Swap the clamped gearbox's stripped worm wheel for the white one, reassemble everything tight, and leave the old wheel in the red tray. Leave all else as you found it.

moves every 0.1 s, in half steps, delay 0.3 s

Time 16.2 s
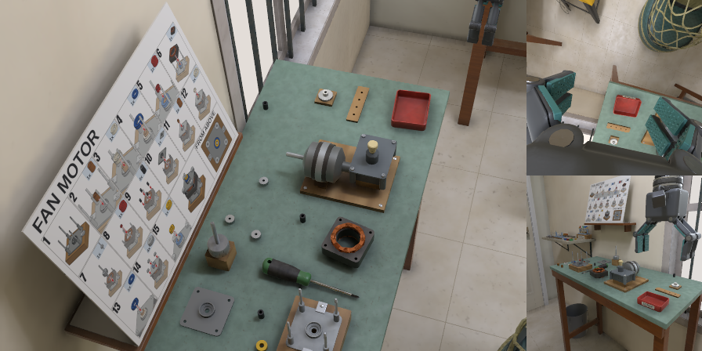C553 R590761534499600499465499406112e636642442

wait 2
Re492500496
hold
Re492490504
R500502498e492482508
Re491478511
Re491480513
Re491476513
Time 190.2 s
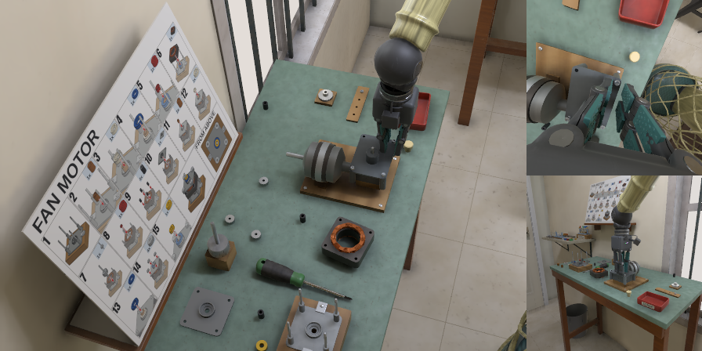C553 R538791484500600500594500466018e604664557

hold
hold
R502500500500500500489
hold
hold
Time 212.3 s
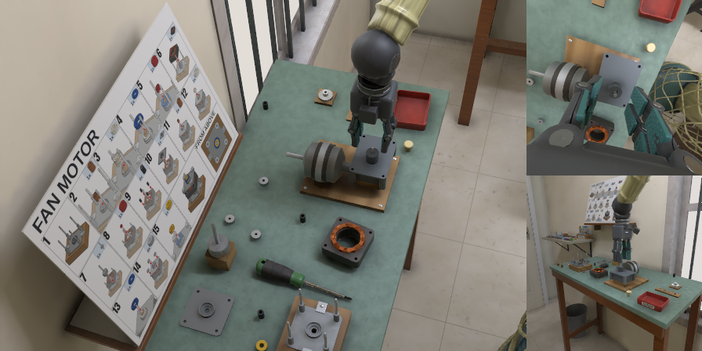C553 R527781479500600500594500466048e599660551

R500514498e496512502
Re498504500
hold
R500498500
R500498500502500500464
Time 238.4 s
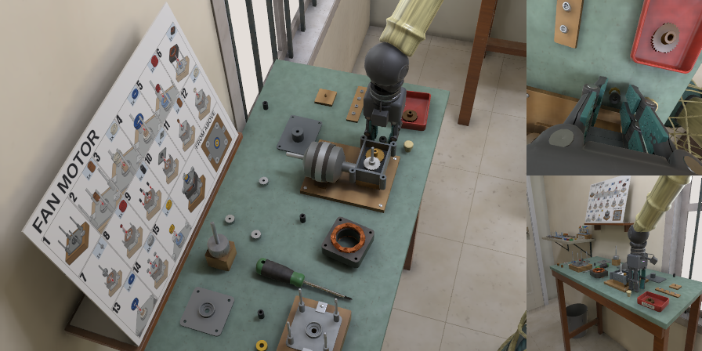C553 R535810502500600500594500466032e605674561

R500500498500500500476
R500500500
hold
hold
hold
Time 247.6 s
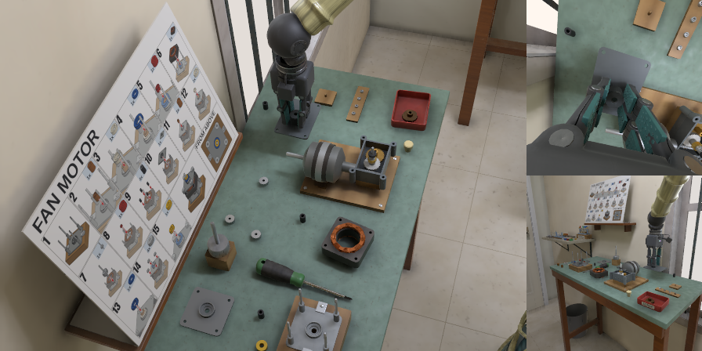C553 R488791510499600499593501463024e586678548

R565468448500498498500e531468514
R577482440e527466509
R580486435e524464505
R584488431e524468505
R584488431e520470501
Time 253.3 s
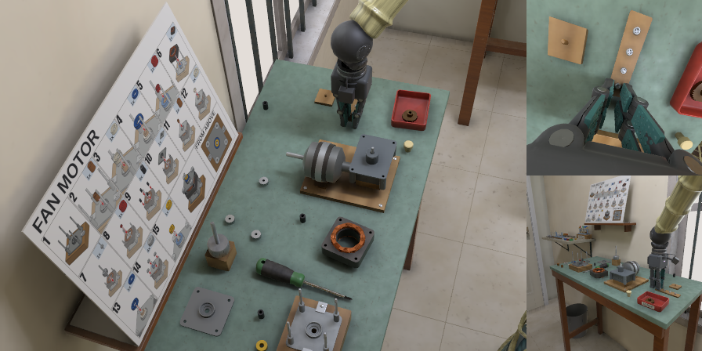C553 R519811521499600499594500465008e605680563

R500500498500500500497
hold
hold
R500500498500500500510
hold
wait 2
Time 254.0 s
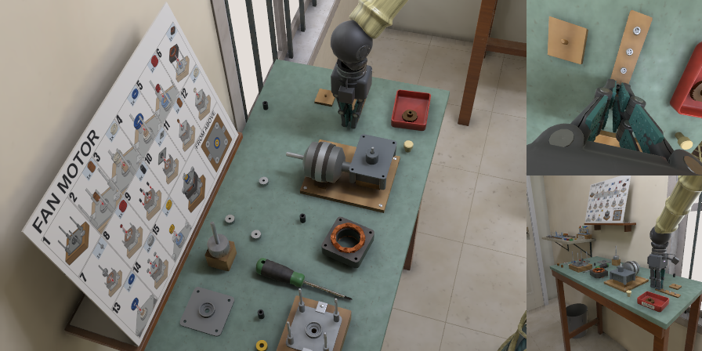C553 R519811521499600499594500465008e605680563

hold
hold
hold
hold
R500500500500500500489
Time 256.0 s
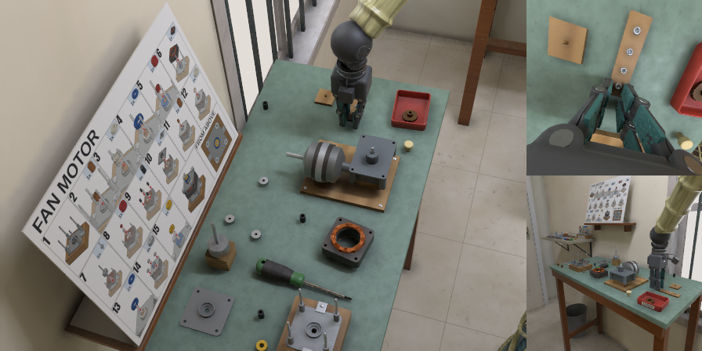C553 R519811521499600499594500465018e605680563

R502500498
R502500498500500500489
hold
hold
R500498500500500500497
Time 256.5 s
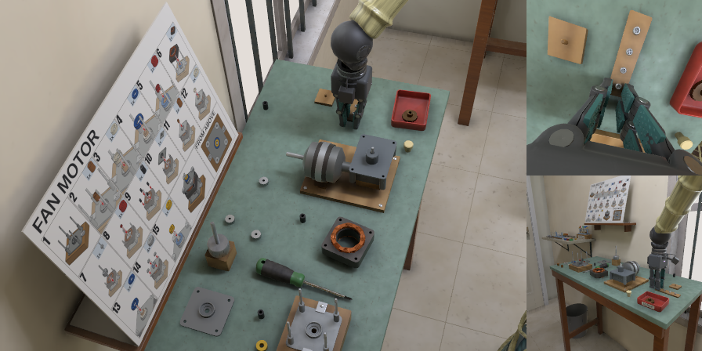C553 R519811521499600499594500465018e605680563

hold
hold
R500500498
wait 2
R500492500
R500484500
R500482498
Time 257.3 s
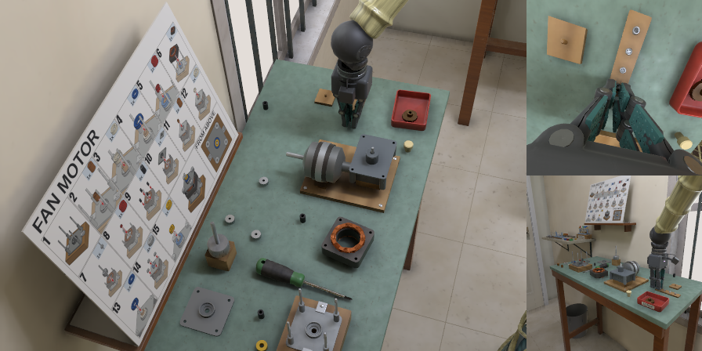C553 R519811521499600499594500465008e605680563

R500482496
R500464492
R499440482e514474501
R496424458
R494422434
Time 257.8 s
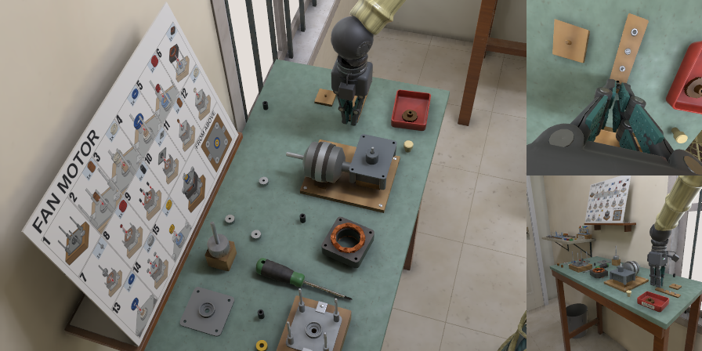C553 R519807521499600499594500465008e606678563

R491424416e482452471
R491430408e476458467
R493452404e464470462
R492474398e453474455
R490492390e443484447
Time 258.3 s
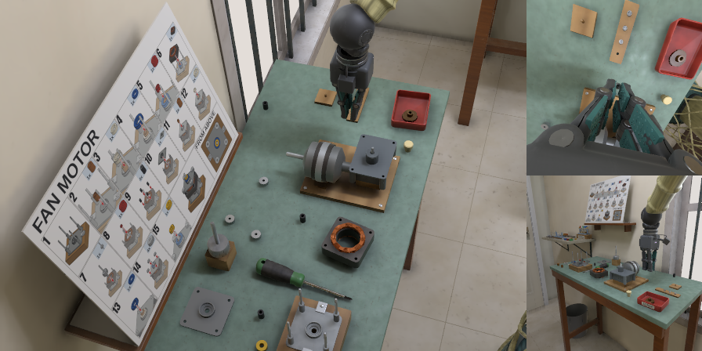C553 R518788508499600499594501465008e606667560

R490498388500498500500e439490443
R492508402e445498449
R494516424
R495526456
R497528480
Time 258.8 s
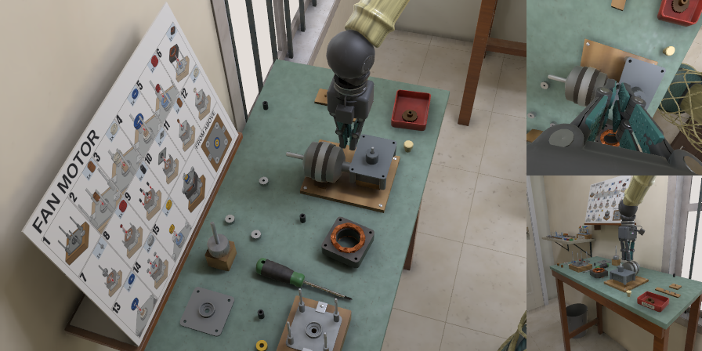C553 R516782479500600500594500466008e592661547

R500520494
hold
hold
R502512500
R500526500
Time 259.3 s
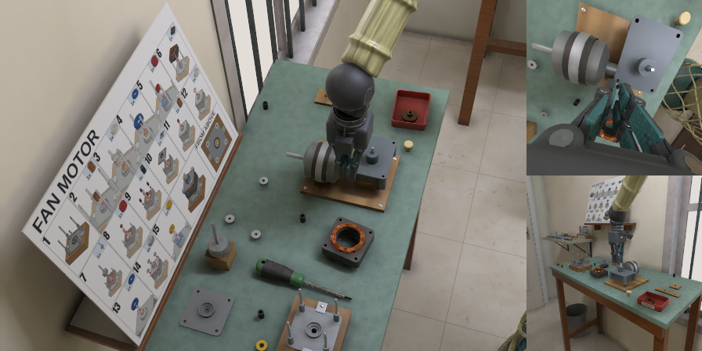C553 R514787468500600500594500466008e584662539

R500530500e490522501
R500522500
R502512500
hold
hold
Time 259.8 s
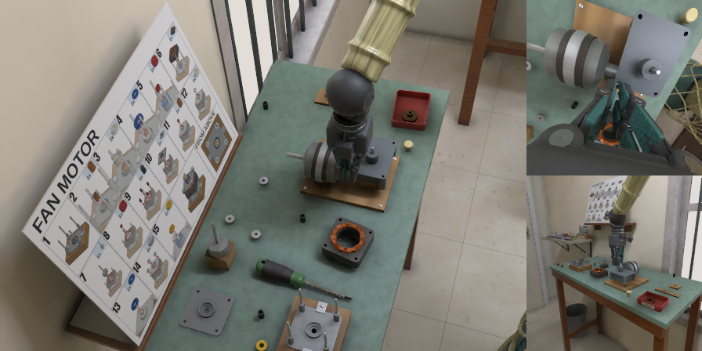C553 R514792468499600500594500466008e582665539

hold
R500498498
hold
hold
hold
hold
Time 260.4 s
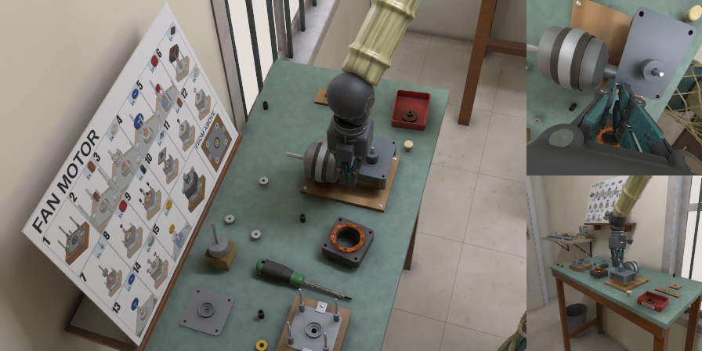C553 R515793468499600500594500466008e582666539

hold
hold
hold
hold
hold
hold
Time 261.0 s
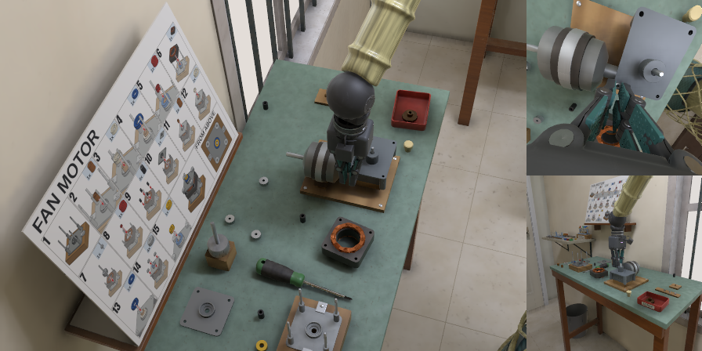C553 R515793468499600500594500466008e582666539

hold
R500498498500500500504
hold
hold
R500500500
hold
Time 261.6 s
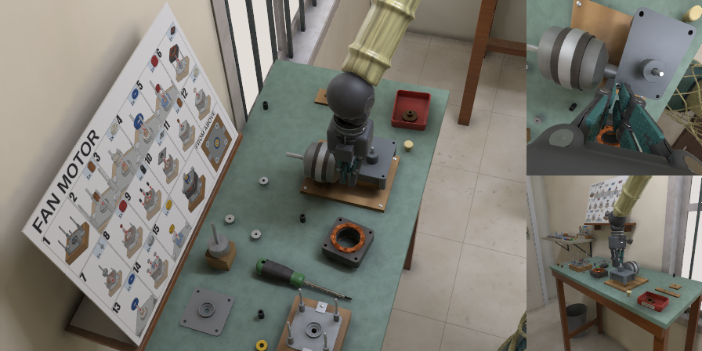C553 R515793468499600500594500466012e582666539

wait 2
R500488500
R500474502500500500506
R501458512
R504452528e533480524
R507466558e544494542
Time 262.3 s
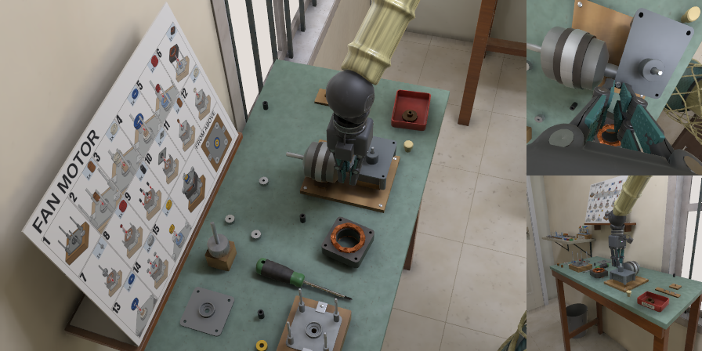C553 R514791468499600500594500466012e582665539

R509486584e553502551
R510498600e557506555
R512502605e559510555
R512514605e555518551
R512530599e547524543
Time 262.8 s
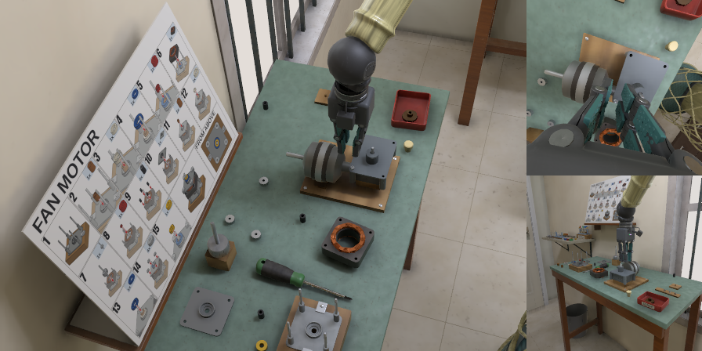C553 R516783483499600499594501466018e592662547

R511546596e536532538
R509554592e530538534
R511560590e526542531
R509560580500502500500e521540525
R507562556e507538516
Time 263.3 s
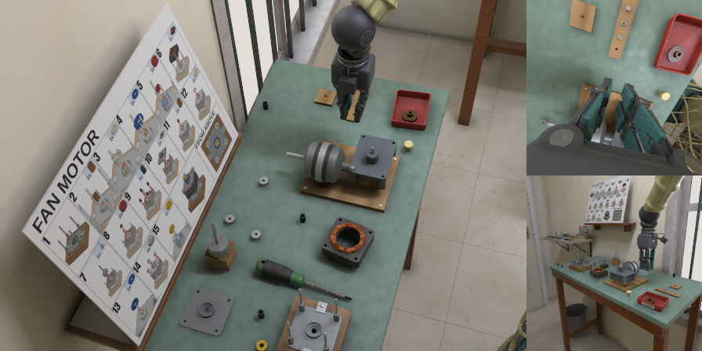C553 R519791511499600499594500466018e606667560

R504562532e494534506
R501548512e486526499
R500530500e488516497
R502514498
hold
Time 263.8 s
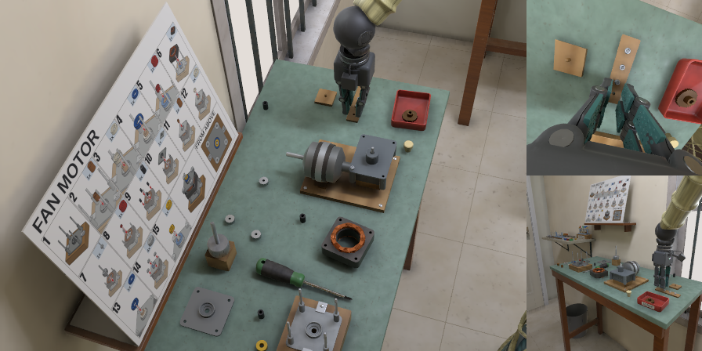C553 R521808527500600499594500465018e610678566

hold
hold
R500500498500500500489
hold
hold
hold
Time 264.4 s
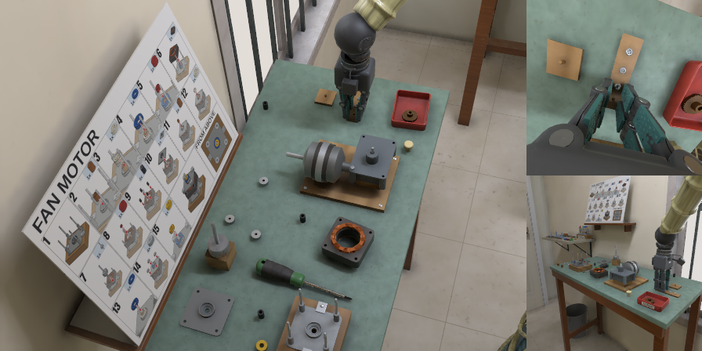C553 R521811527499600499594500465018e609680566

R500498498500500500497
hold
hold
R500500498500500500510
hold
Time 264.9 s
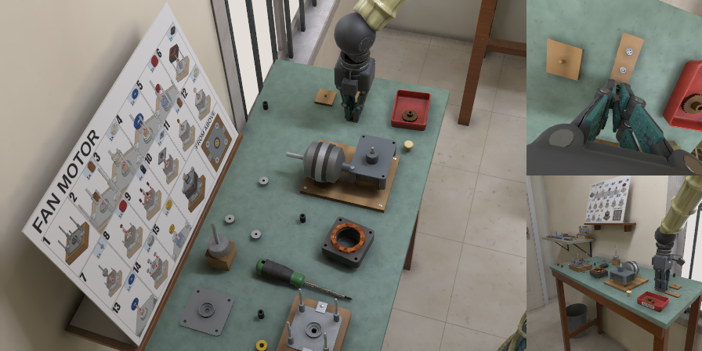C553 R521811527499600499594500465008e609680566

hold
R500500500
hold
hold
hold
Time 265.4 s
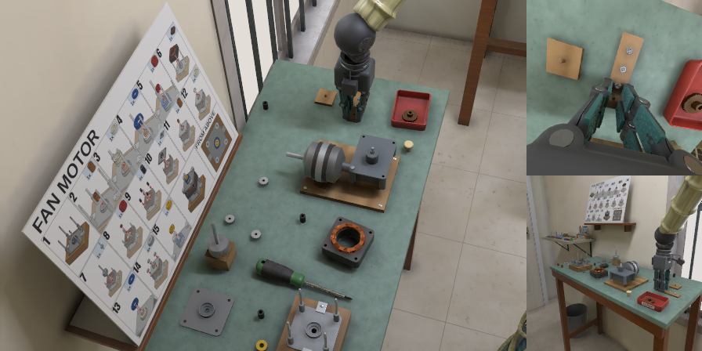C553 R521811526499600499594500465018e608680566

hold
hold
R500500500500500500489
hold
hold
R500498498500500500497
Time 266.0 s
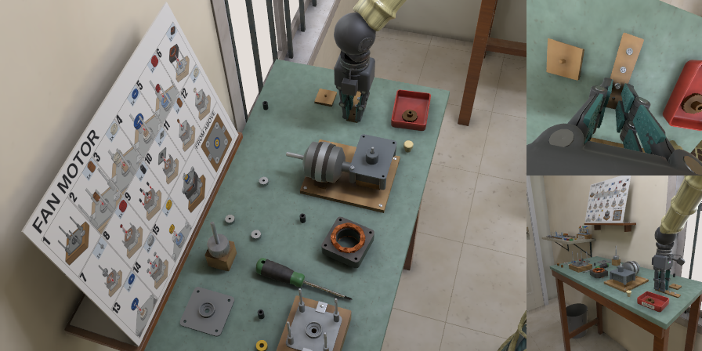C553 R521810526499600499594500465018e609680566

hold
hold
R500500498502500500510
hold
R500500498500500500500
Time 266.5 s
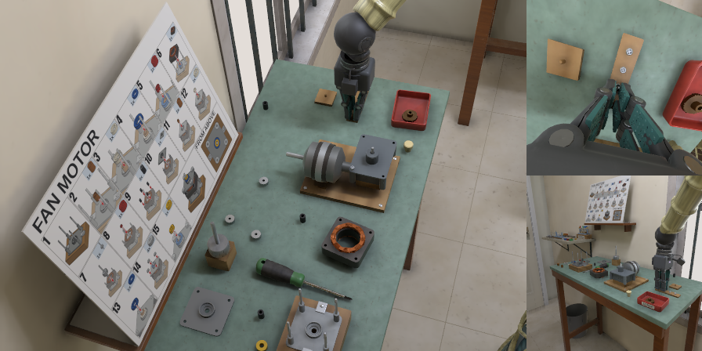C553 R521810527499600499594500465008e609680566

R500500500
hold
hold
hold
hold
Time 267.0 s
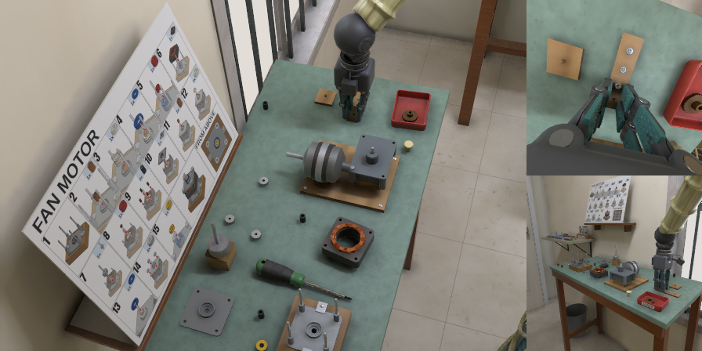C553 R521811526500600499594500465018e608680565

hold
R500500500500500500489
hold
hold
hold
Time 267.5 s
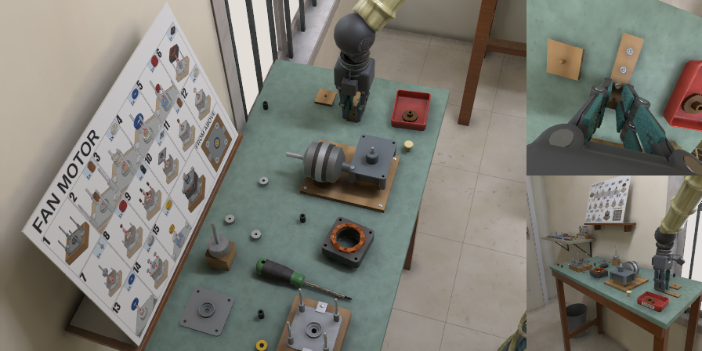C553 R521811526500600499594500465018e608680565

R500498498500500500497
hold
hold
R500492498
R500484500
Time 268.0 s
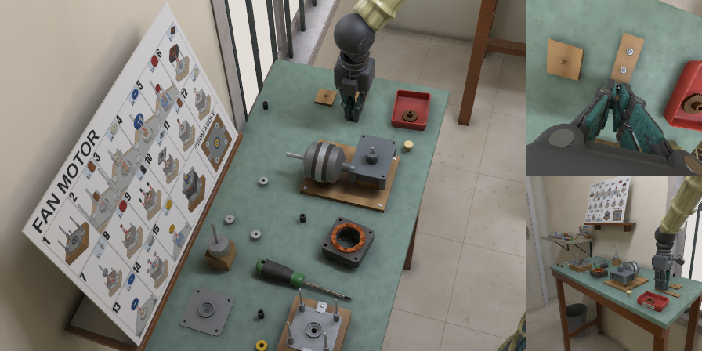C553 R521810527500600499594500465008e608680566

R500482500
R502482498
R501466490e512484503
R503442478e516472501
R505430452e510460493
R510428425e499452484
